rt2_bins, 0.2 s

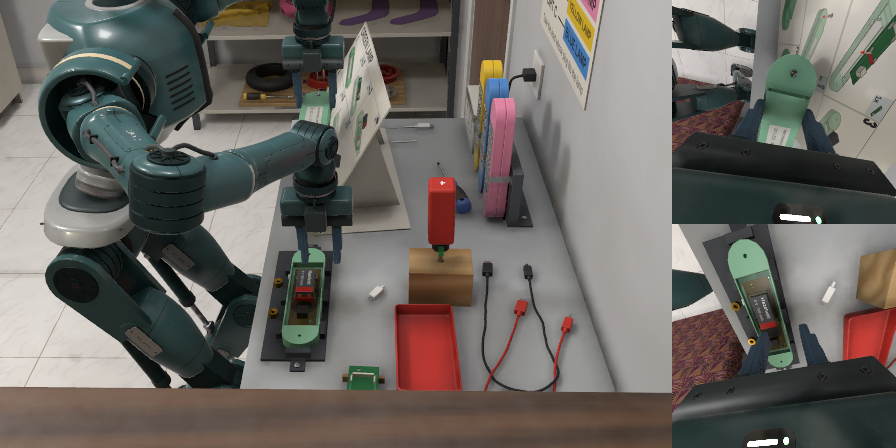R 369 -237 883, 2 0 -100, 100 -1 2, 42. L 344 87 1003, 0 -1 -100, 100 0 0, 52. Base. Camera 468 -1212 1638, -6 81 -58, 100 5 -3

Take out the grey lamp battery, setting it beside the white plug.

0 112 137 119 129 129 129 158 132 148 137 128 128 128 158 128 128 128
